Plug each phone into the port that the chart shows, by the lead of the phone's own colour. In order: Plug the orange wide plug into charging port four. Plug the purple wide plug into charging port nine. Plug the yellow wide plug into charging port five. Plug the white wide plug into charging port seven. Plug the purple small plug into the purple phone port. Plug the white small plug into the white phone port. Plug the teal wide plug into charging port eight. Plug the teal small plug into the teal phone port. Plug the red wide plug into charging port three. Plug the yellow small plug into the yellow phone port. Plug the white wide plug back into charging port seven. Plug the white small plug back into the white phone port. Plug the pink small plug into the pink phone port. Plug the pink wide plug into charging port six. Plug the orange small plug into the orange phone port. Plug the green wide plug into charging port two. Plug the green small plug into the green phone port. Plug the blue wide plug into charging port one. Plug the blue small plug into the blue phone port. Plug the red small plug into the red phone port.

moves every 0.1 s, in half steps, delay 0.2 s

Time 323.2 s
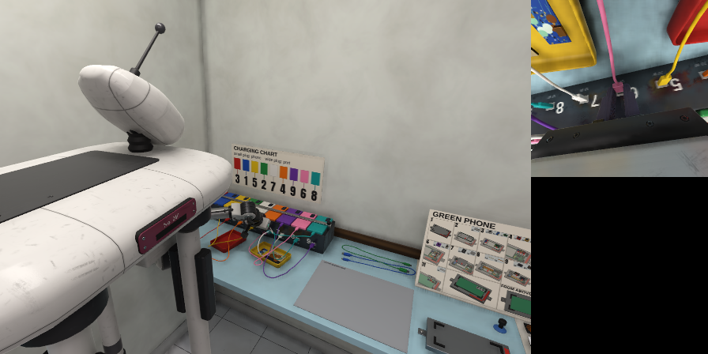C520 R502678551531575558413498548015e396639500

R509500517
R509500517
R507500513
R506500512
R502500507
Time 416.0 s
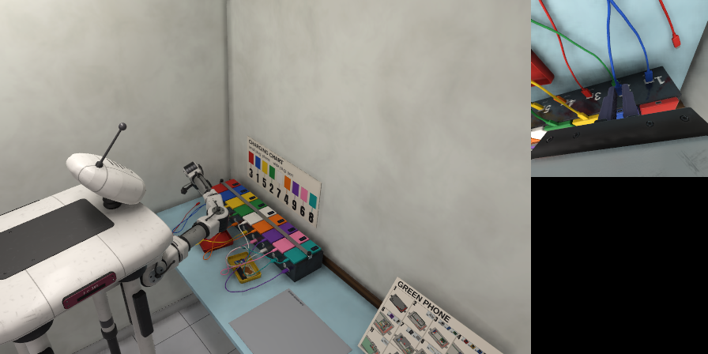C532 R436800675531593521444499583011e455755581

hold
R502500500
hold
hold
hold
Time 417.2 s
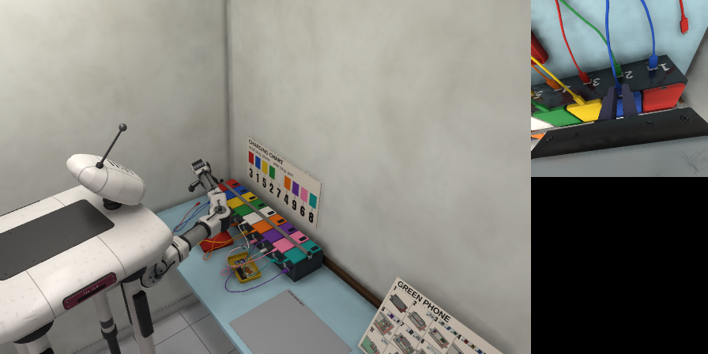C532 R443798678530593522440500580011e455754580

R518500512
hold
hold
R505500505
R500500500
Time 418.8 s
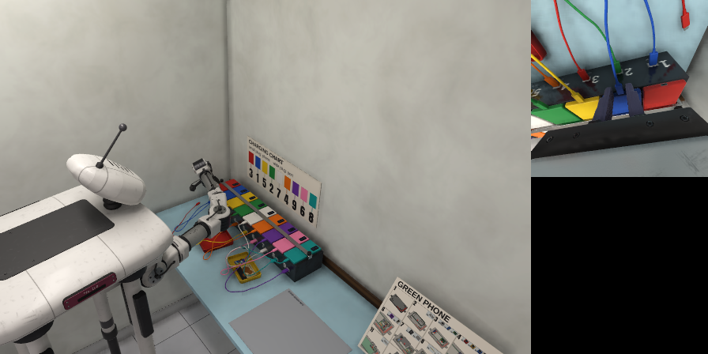C532 R444797678530593522441500580023e455754580

R430488534506468493500
R426504550506462493500
R428522559508460494500
R432528560507460496500
R444546552507466498500e466520521
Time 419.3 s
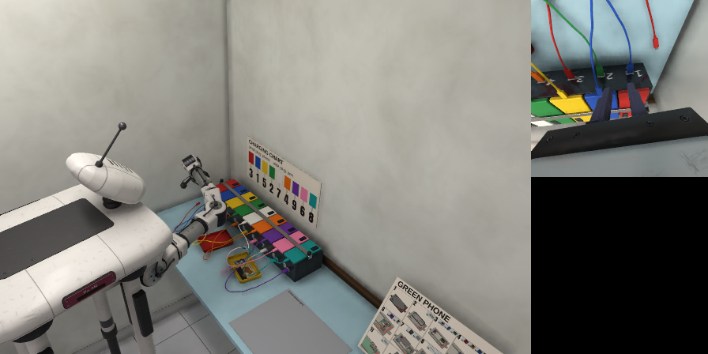C532 R427792686528590533423500564028e448752585

R456560547505474497500
R468572540505480497500
R474572533502484499503
R482560522502490500500
R488542516502494500500
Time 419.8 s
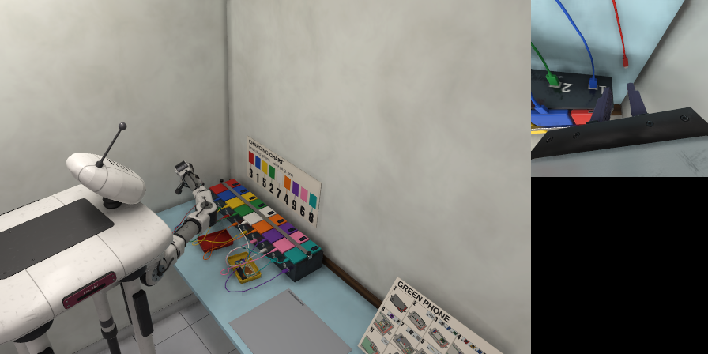C532 R415806698521588543410500543028e439759590

R494520507502496500500
R498506501500498500495
hold
R500500500
R500500500502500500504
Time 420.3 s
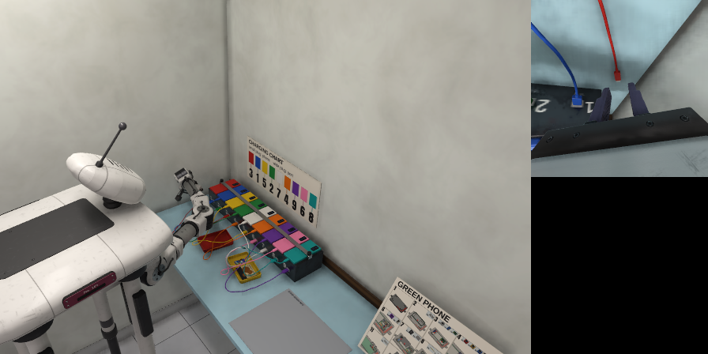C532 R413813701519588544408500539031e436762591

hold
R500500500500500500500
hold
hold
hold
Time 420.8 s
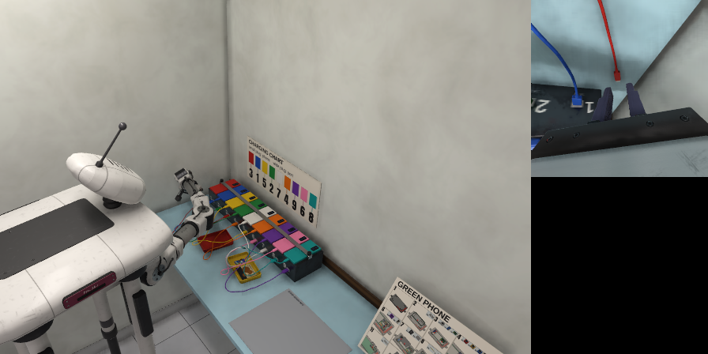C532 R413813701519587545408500539025e437762591

R501512502
R503524505500502500500
R503534505
R503532505500502500500e491508504
R501528502
R500520502
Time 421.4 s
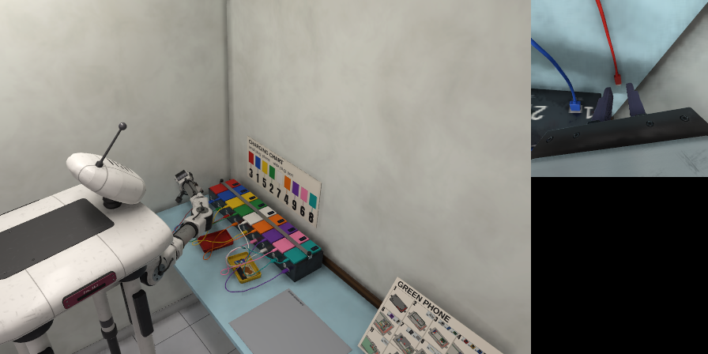C532 R413817702519587545408500540025e435764591

R500514500
hold
hold
R500500500500500500475
hold
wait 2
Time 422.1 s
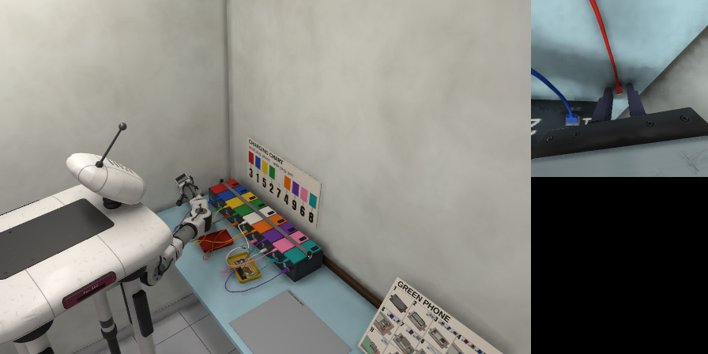C532 R413822702519587545408500540025e434766591

hold
hold
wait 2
R501480496500502500500
R502458490500506500500
R511434480500516500500
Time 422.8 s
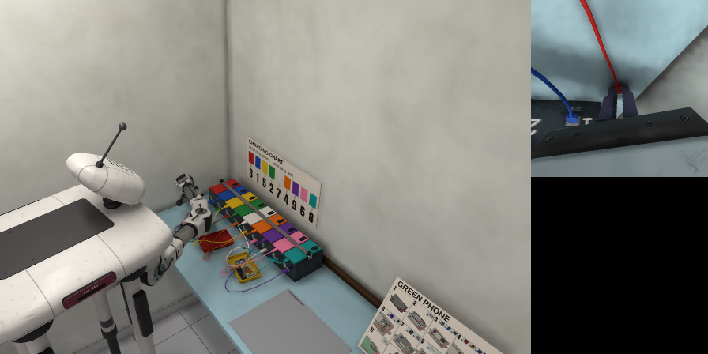C532 R413822702519587544408500540011e435765591

R518424469500528500500e522456495
R529420464500540500500
R538426462498546500500
R545444466498550500500
R552464473498548500500
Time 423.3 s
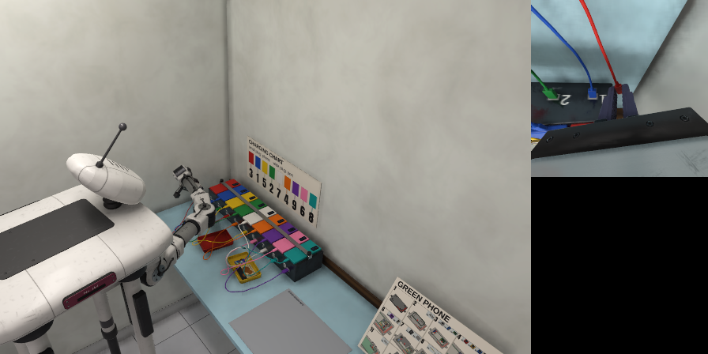C532 R417806696527587541417499556011e439758590

R549482491500534500500
R541494508500518500500
R524500510
hold
hold
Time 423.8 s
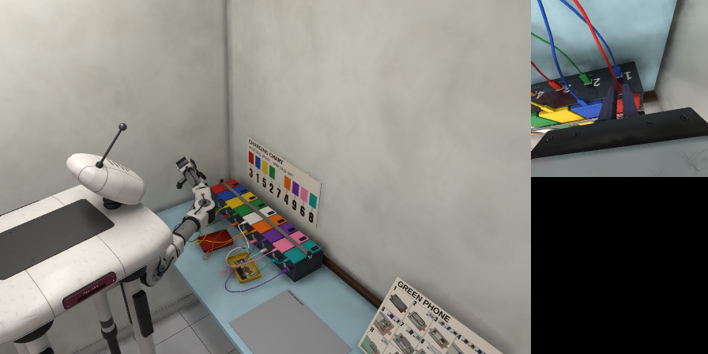C532 R429797692539588529441500581011e438753591

hold
hold
R503500503
R509500506
R511500507
R509500506
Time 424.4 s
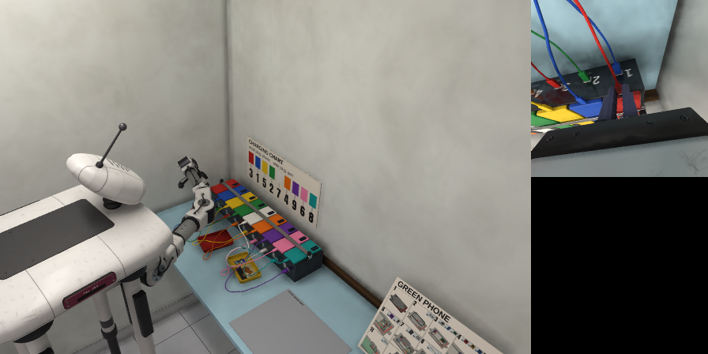C532 R430797692539587529441500580011e438753591

R510498509
R512500509
R516500510
R518500512
R516500512
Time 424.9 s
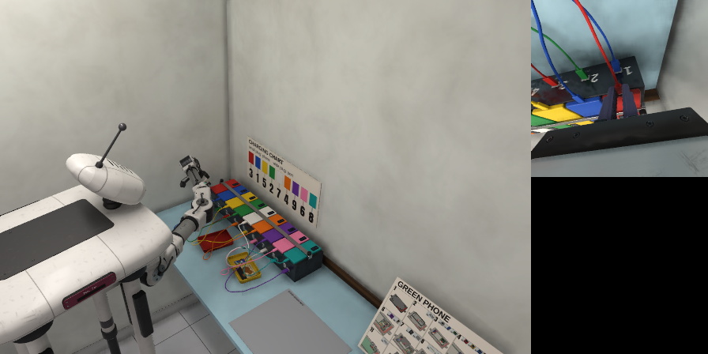C532 R432797694538588528441500580011e437753591

R510500509
R505500503
R500500500
hold
R500500500e502494500
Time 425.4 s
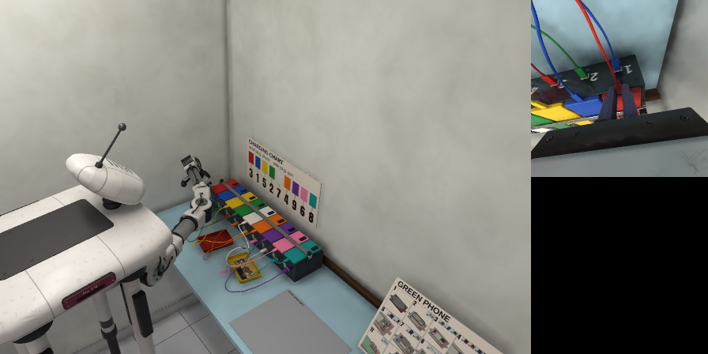C532 R432797694538588528441500580011e437754591

hold
hold
R500500500500500500515
R500498500500500500512
hold
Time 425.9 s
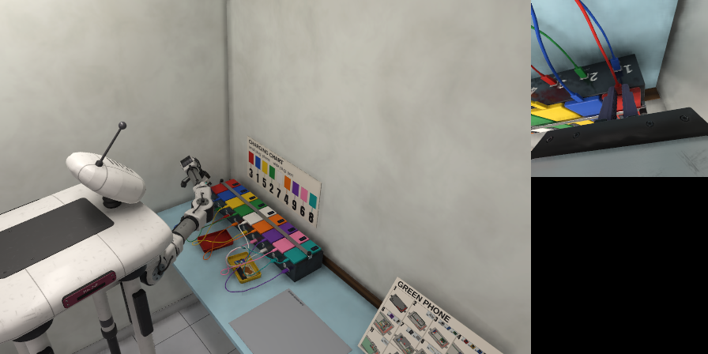C532 R433797694539588529441500580011e437753591

hold
R498498500
R495488497
R490472491500500500517
R479454485
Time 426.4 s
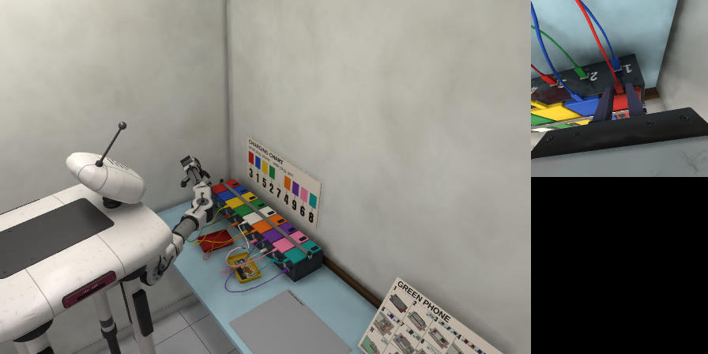C532 R432797694539588529441500580023e437753591

R469440476
R460432470e507462496
R455430466
R455432466
R458438469
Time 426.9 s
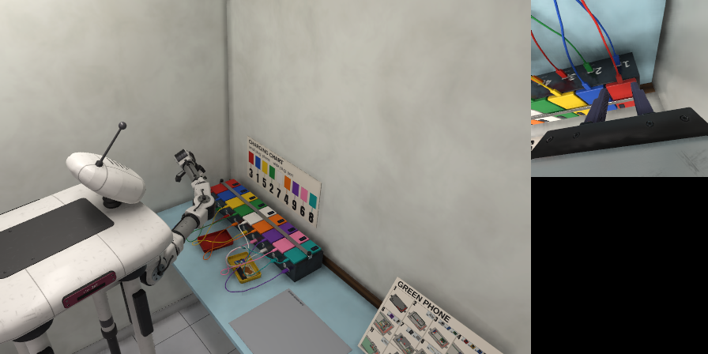C532 R426785689539587529441499580040e439747590

R468454478
R479468485
R489484493
hold
hold
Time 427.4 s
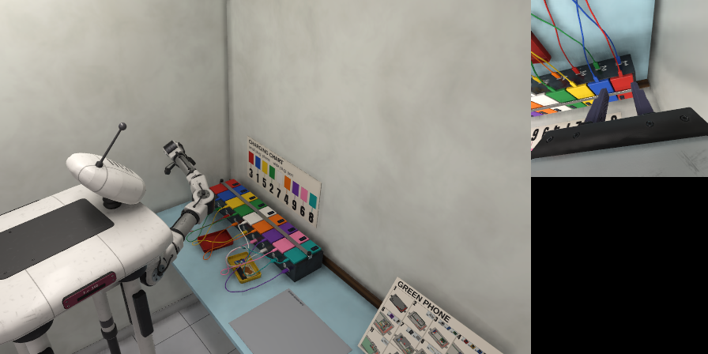C532 R417771683539587529440500580040e439740589

hold
hold
hold
hold
hold
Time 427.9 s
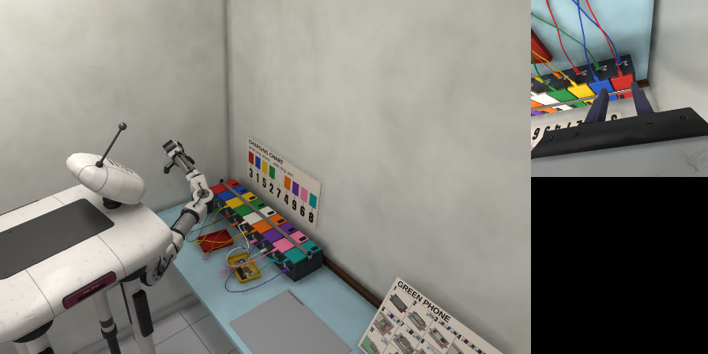C532 R416770682539588529440500580040e439740589

hold
hold
hold
hold
hold
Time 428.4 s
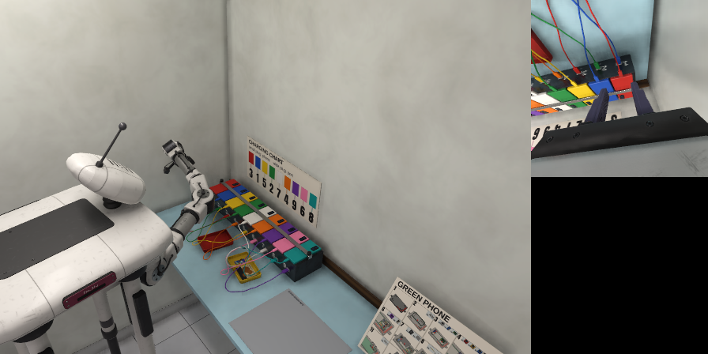C532 R416771682539588529440500580040e439740589

done
